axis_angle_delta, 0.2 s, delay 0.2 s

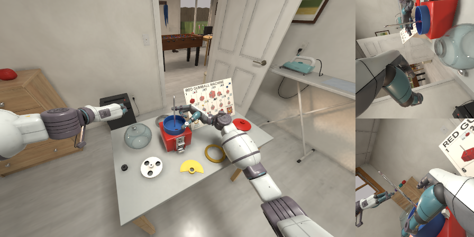R 739 -4 937, -38 92 -10, 90 39 19, 86, tips 22 -14 152, 22 128 153, 8 56 100. L 719 326 1004, 84 32 -44, -37 93 -2, 34, tips 21 -21 153, 22 -95 155, 9 -55 93. Base. Head 0 41. Camera 227 0 1378, 75 0 -66, 0 -100 0

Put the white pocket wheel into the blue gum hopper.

right position: -0.4 -1.3 0.2; rotation: -1.00 0.00 0.00 2.0; gripper: 7.8; thumb: -0.1 0.7 0.2; index: -0.1 -0.6 0.2; middle: 0.1 -0.2 -0.7
left position: 0.0 0.0 0.0; gripper: 3.4; thumb: 0.0 0.0 0.0; index: 0.0 0.1 0.0; middle: 0.0 0.0 0.0
base: 0.0 0.0 0.0
head: 0.1 0.0
